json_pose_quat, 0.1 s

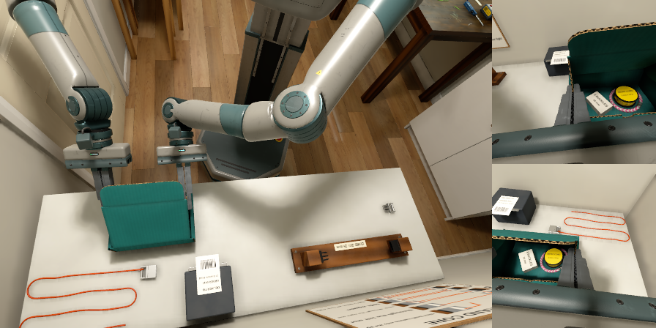R 706 -259 118, 69 30 -66, 37 -93 -4, 2. L 630 -85 90, 82 39 -42, 44 -90 4, 2. Base. Camera 780 21 782, -43 2 -90, -27 95 15
{"right": {"position": [0.706, -0.259, 0.118], "rotation": [0.093, -0.896, -0.164, -0.401], "gripper": 0.002}, "left": {"position": [0.630, -0.085, 0.090], "rotation": [0.108, -0.819, -0.201, -0.526], "gripper": 0.002}, "base": [0.000, 0.000, 0.000]}

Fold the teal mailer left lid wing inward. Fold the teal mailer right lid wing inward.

{"right": {"position": [0.704, -0.259, 0.116], "rotation": [0.096, -0.891, -0.166, -0.411], "gripper": 0.000}, "left": {"position": [0.630, -0.085, 0.087], "rotation": [0.111, -0.810, -0.202, -0.539], "gripper": 0.000}}
